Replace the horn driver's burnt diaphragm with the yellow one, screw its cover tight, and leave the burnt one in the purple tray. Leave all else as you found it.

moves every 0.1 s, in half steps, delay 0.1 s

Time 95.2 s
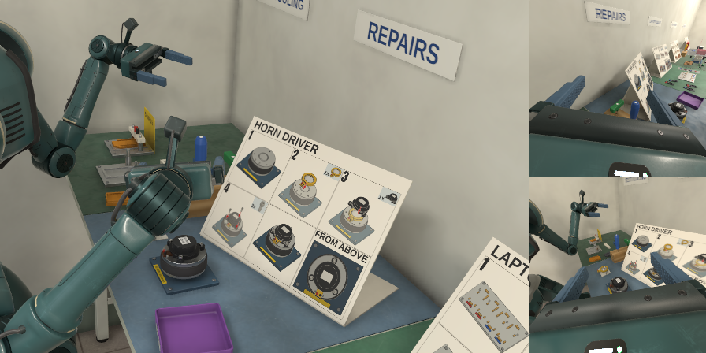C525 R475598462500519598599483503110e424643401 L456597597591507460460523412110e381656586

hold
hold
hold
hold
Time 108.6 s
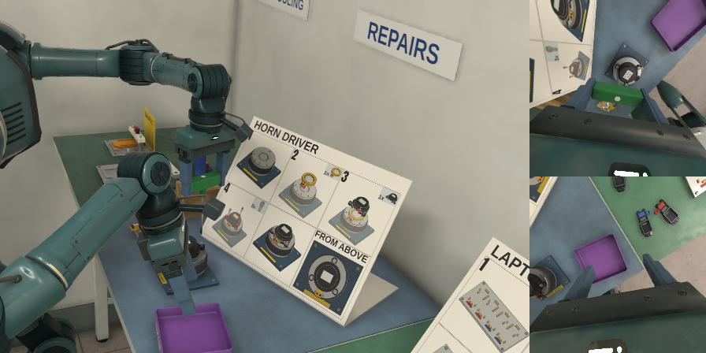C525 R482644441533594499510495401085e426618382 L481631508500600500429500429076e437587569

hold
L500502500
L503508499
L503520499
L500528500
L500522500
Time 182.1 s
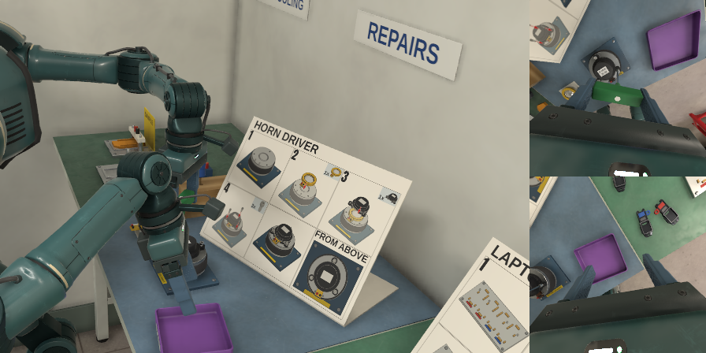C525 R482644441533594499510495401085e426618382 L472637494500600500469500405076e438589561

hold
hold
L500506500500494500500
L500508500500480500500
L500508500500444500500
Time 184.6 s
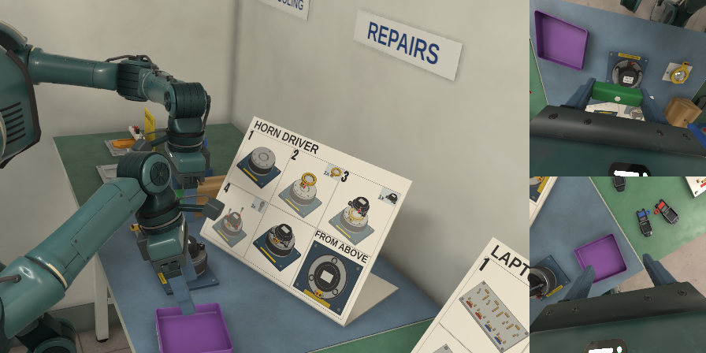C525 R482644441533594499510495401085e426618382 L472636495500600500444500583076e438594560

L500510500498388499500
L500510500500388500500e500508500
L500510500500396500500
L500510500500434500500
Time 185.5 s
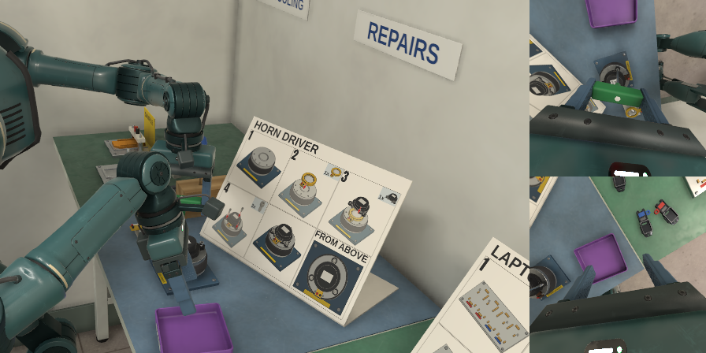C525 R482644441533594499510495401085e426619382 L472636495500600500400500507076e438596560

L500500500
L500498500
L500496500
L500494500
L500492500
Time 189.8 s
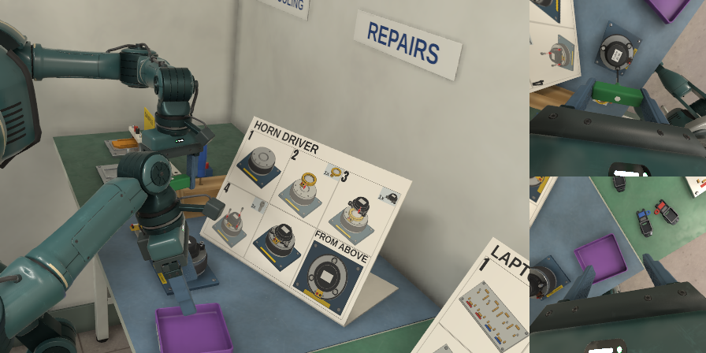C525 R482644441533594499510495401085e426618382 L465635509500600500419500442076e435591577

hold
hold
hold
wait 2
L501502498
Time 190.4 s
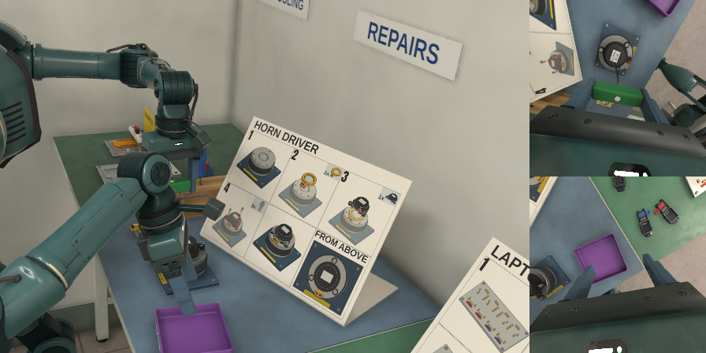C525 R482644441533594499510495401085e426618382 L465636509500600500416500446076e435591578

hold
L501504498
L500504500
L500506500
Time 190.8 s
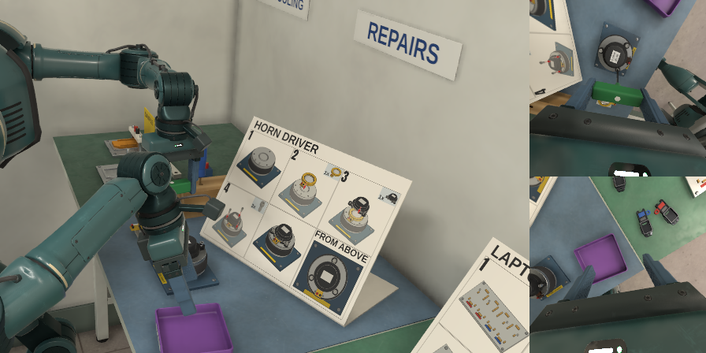C525 R482644441533594499510495401085e426618382 L465636509500600500416500446076e435592577

L500506500
L500508500
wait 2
L500504500
L502500501
hold
L504500499
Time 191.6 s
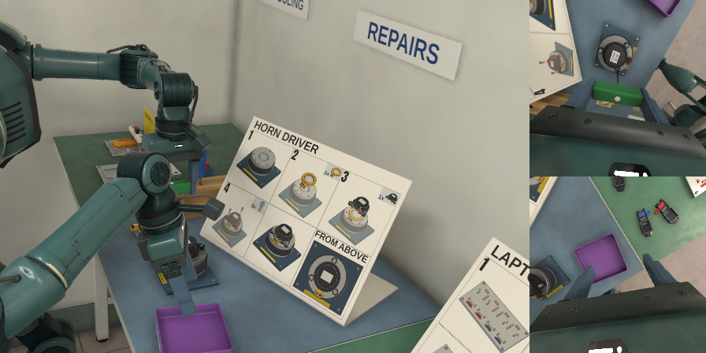C525 R482644441533594499510495401085e426618382 L465637509500600500416500446076e435592577

L504502499
L504502499
L502504501
L502506501
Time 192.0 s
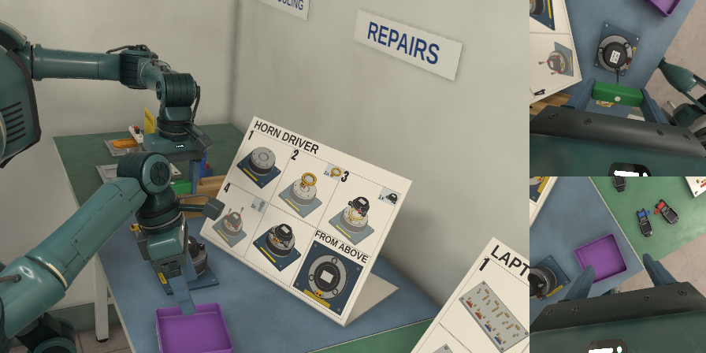C525 R482644441533594499510495401085e426618382 L465637509499600500416499446076e435592577

L500506500
L500508500
hold
L500508500
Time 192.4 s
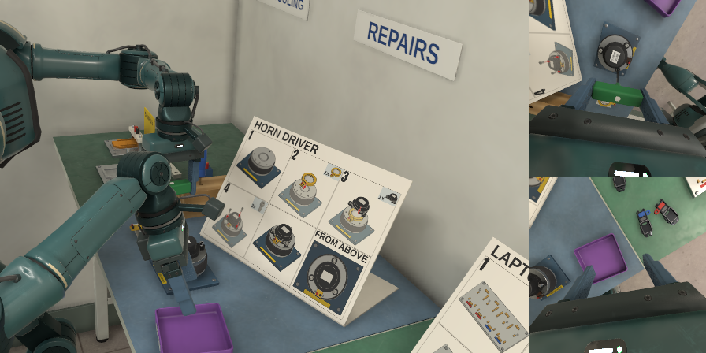C525 R482644441533594499510495401085e426618382 L465637509500600500416500446076e435592577

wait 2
L500504500
L500502500
L503500499
L504500499
L504502499
L505502498
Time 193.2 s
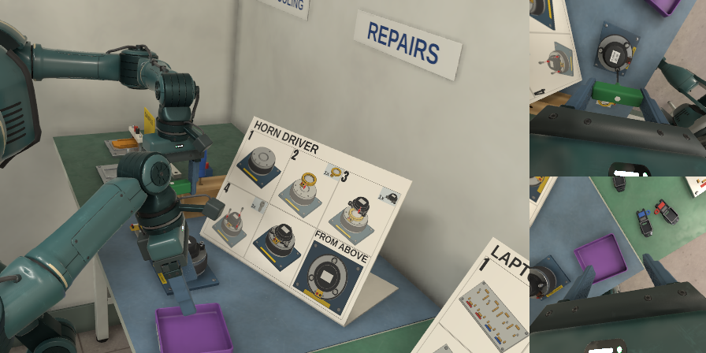C525 R482644441533594499510495401085e426618382 L465637509499600500416499446076e435592577

L503504499
hold
L500506500
L500508500
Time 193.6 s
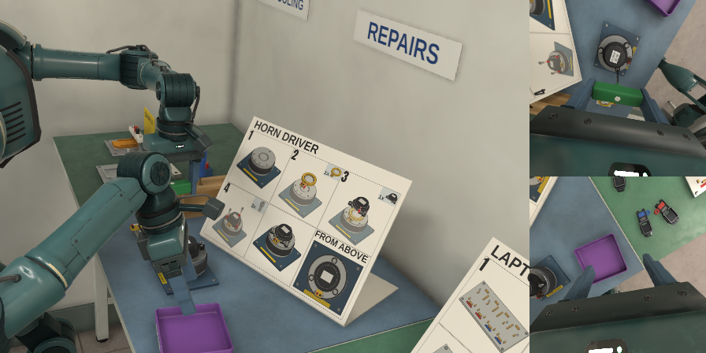C525 R482644441533594499510495401085e426618382 L465637509499600500416499446076e435592577

L500508500
hold
hold
hold
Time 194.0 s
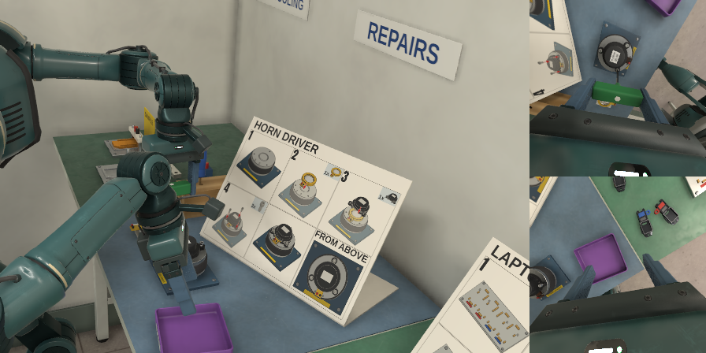C525 R482644441533594499510495401085e426618382 L465637509499600500416500446076e435592577

L500508500499494497500
L500512500501486498500
L500514500500474500500
L502514501500466500500
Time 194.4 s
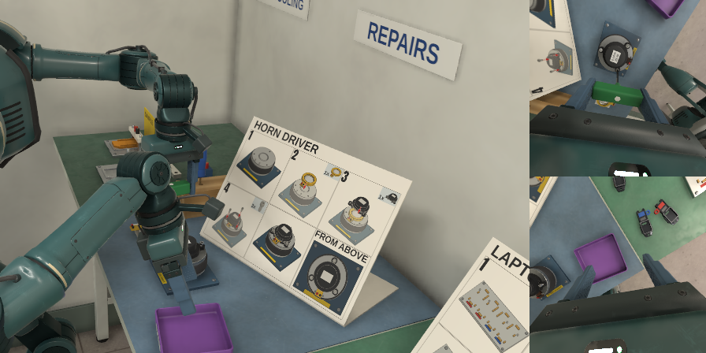C525 R482644441533594499510495401085e426618382 L465637509500600501420500440076e435593577

L500514500500462500500
L500514500500462500500
L500514500500462500500
L500514500500462500500
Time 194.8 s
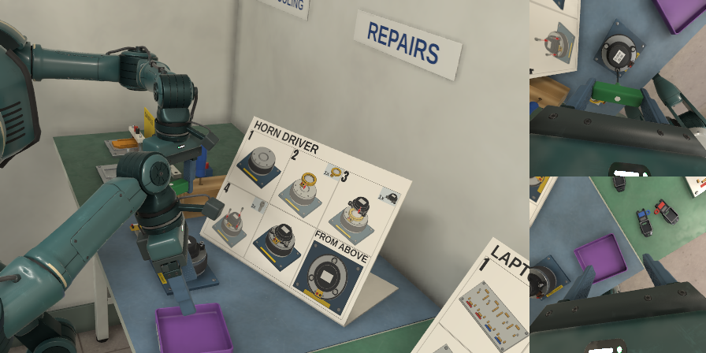C525 R482644441533594499510495401085e426618382 L465637509500600501436500423076e435593577

L500514500500462500500
L500514500500462500500e499502504
L500514500500462500500
L500514500500462500500
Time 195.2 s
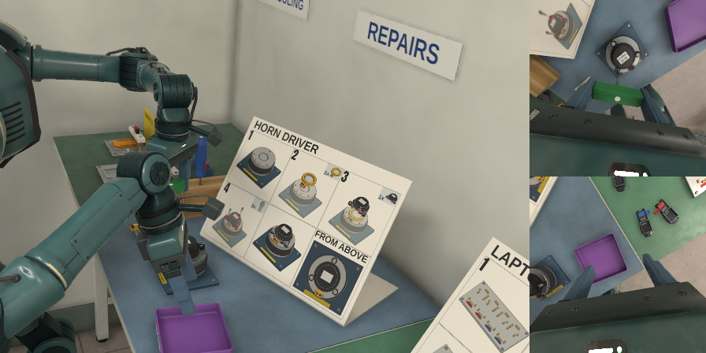C525 R482644441533594499510495401085e426618382 L465637509500600501463501407076e435593577

L500514500499462502500
L500514500497462501500
L500512500500462500500
L500510500500456500500
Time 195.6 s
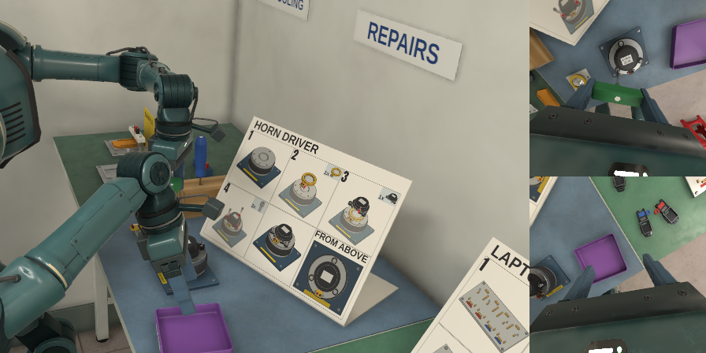C525 R482644441533594499510495401085e426618382 L465637509500600500490500401076e435593577

L500508500500432500500
L500508500500406500500
L501508498500394500500e501506498
L501508498499390502500e501502498
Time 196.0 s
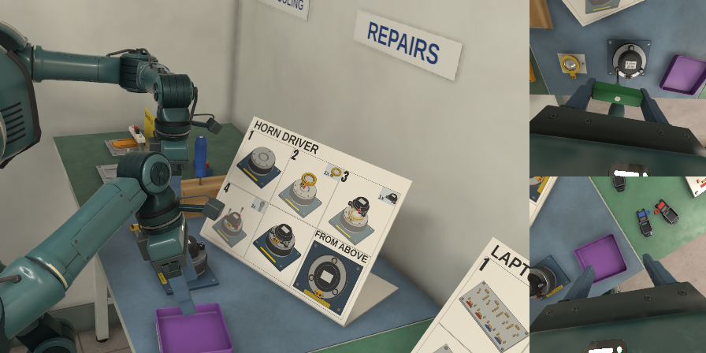C525 R482644441533594499510495401085e426618382 L465637509500600500543500410076e435594577

L501508498499390502500
L500510500498390499500
L500510500498390499500
L501510498500390500500
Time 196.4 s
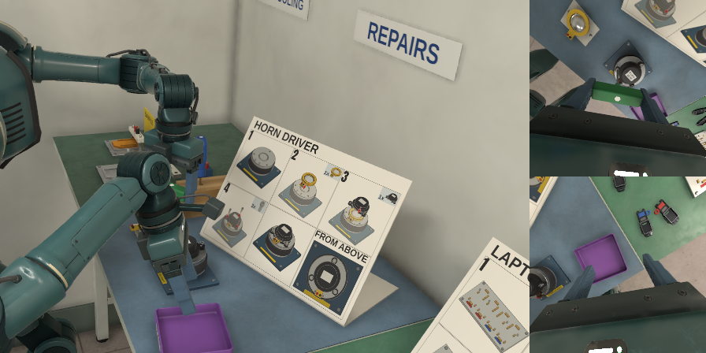C525 R482644441533594499510495401085e426618382 L465637509500600500595500469076e435595577

L501510498499390502500
L501510498498390499500
L501510498498390499500e497510501
L501510498498390499500e498494506
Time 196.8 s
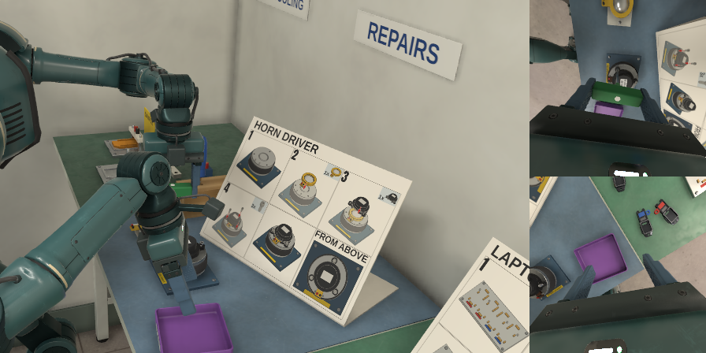C525 R482644441533594499510495401085e426618382 L465637509500600501588500547076e435597576

L501510498498390499500e500484506
L501510498498390499500e500492506
L501510498498390499500
L501510498498392499500
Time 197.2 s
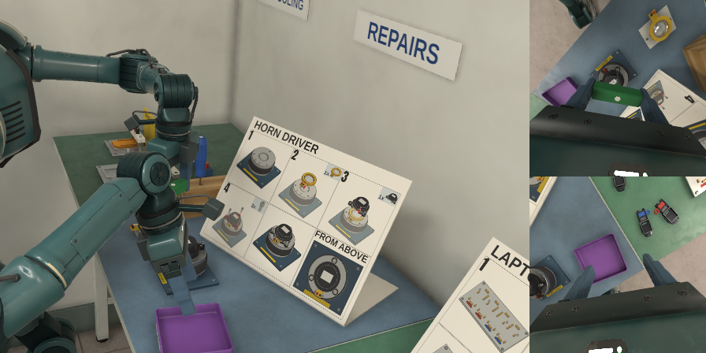C525 R482644441533594499510495401085e426618382 L465637509500600501527499596076e435595577

L500510500498390499500
L500510500498390499500
L500510500498390499500
L503510499498390499500e497510501
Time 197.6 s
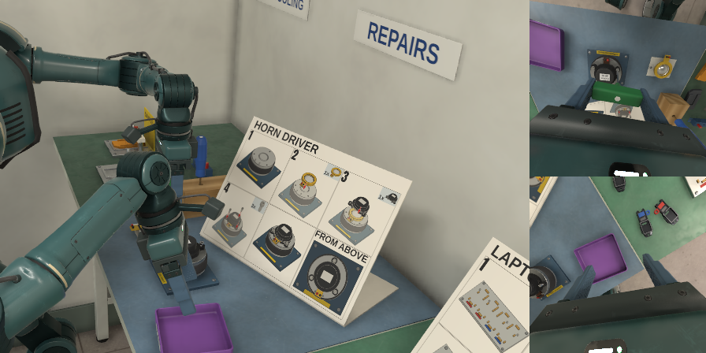C525 R482644441533594499510495401085e426618382 L465637509500600501450500587076e435597576

L501510498500390500500e497508503
L501510498500390500500e497512501
L500510500500390500500e497516503
L500508500498398499500e499510502
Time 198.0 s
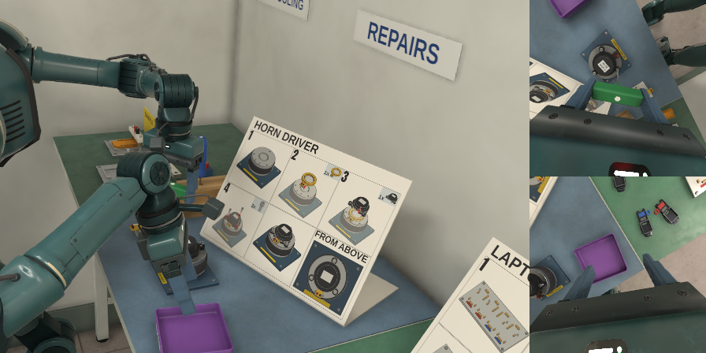C525 R482644441533594499510495401085e425618382 L465637509500600501403499524076e435598576

L500504500498434499500e499506502
L501498498500474500500
L501494498
L500492500501508498500
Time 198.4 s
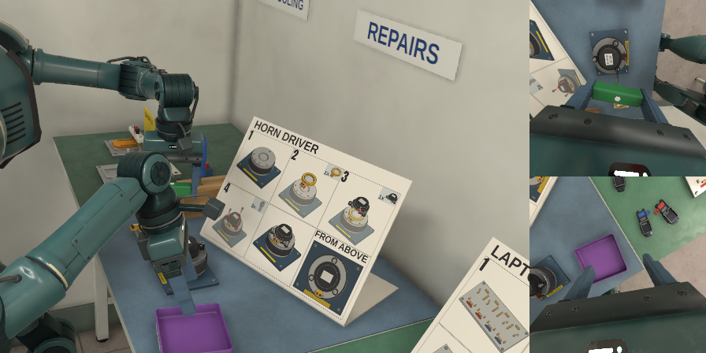C525 R483644441533594499510495401085e426618382 L465637509499600500401499484076e435598576

L500492500499546497500e502472505
L500496500498584499500e502466507
L502498501500604500500
L502500501500608500500
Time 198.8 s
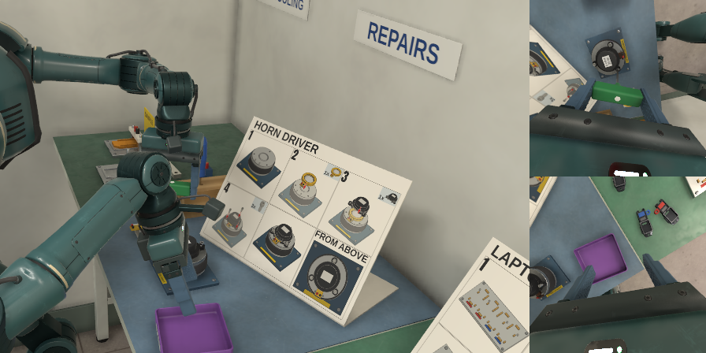C525 R482644441533594499510495401085e426618382 L465636509500600500401500517076e435594577

L500502500500608500500
L500500500500608500500
L500500500500608500500
L501500498500608500500e499492502
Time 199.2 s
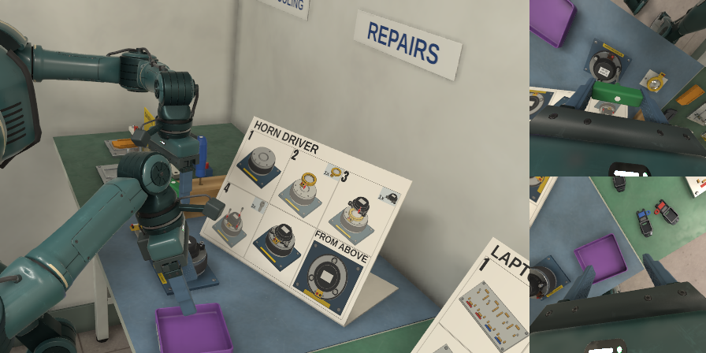C525 R482644441533594499510495401085e426618382 L465636509500600500452500588076e435594577

L501500498500608500500
L501498498500608500500
L500500500500610500500
L500500500500610500500
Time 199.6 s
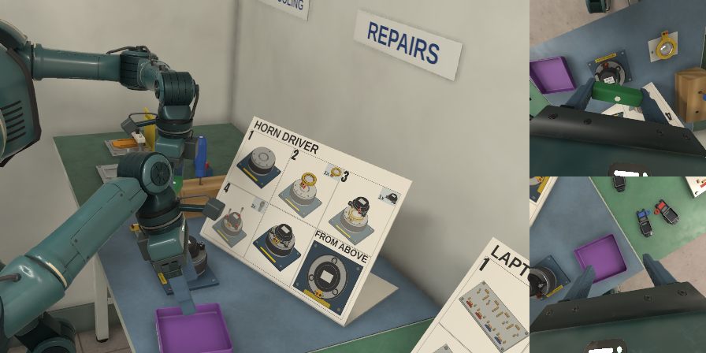C525 R482644441533594499510495401085e425618382 L465636509500600500530500596076e435593577

L500500500500608500500e499494504
L498500499500608500500
L498498499500608500500
L498500499500608500500
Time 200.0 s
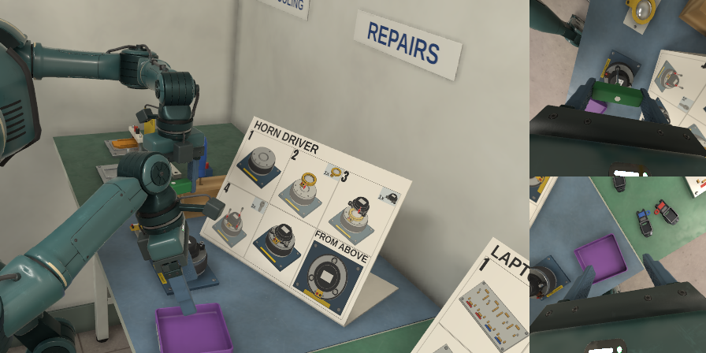C525 R482644441533594499510495401085e425617382 L465636509500600500589500545076e435592577

L500500500498610499500
L500500500498610499500e501492503
Re502506501 L500500500501608498500
L500498500501608498500
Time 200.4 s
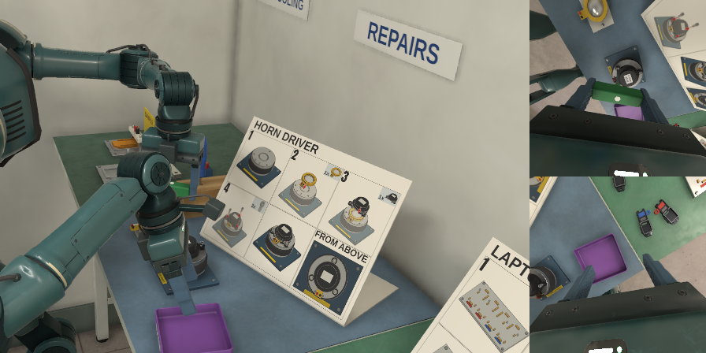C525 R482644441533594499510495401085e426618382 L465636509500600500597500476076e435591577

L500498500500608500500
L497504501500608500500
L500500500500610500500
L500498500500608500500
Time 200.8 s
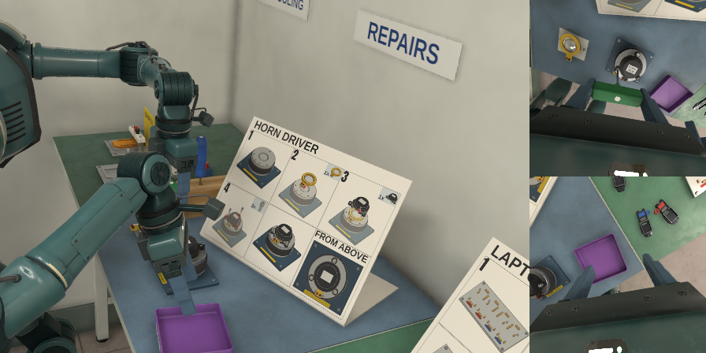C525 R483644441533594499510495401085e426618382 L465636509500600500541500409076e435590577

L500498500500608500500
L500500500498602499500
L500502500498564499500
L500504500500522500500
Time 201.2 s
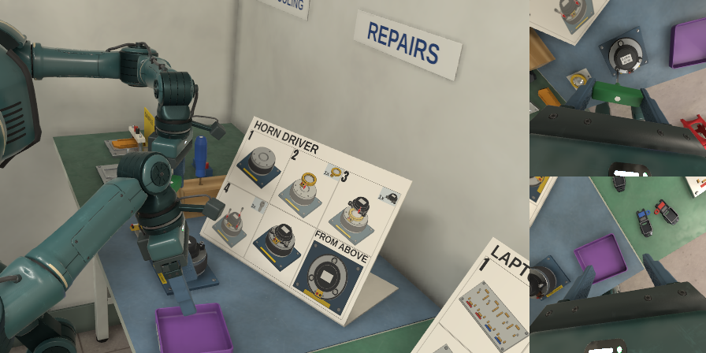C525 R482644441533594499510495401085e426618382 L465636509500600500468500405076e435591577

L500502500500504500500
hold
hold
L500504500
L500508500
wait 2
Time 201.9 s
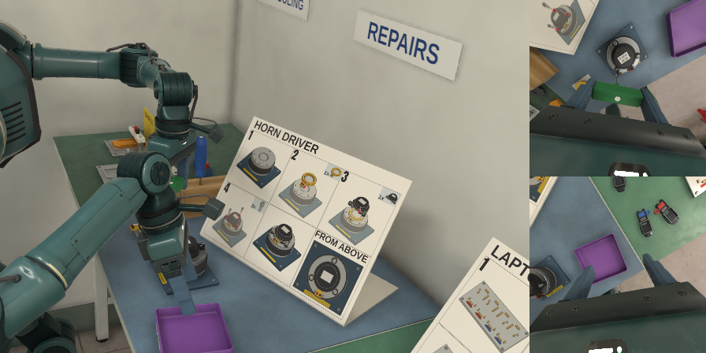C525 R482644441533594499510495401085e426618382 L465636509500600500464500407076e435591577

L500504500
L499502502
L501502503
L501502504
L501502504
L500502506
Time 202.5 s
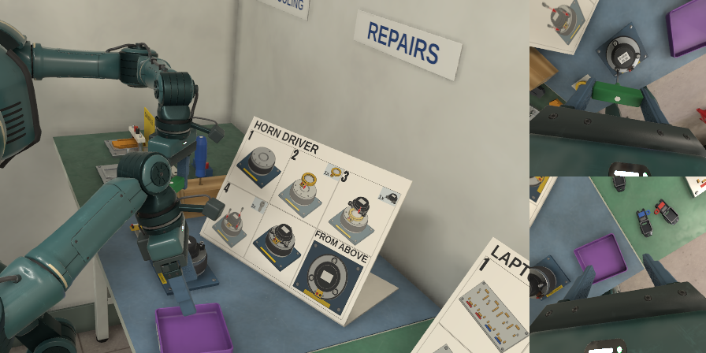C525 R482644441533594499510495401085e426618382 L465636509500600499464499407076e435591578

L499504502
L500504500
L501506498
L501506498
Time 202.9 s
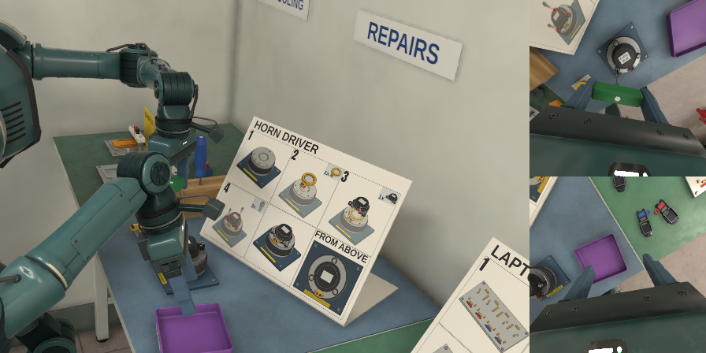C525 R482644441533594499510495401085e426618382 L465636509500600499464499407076e435591578

L501504498
hold
hold
L500506500500494500500
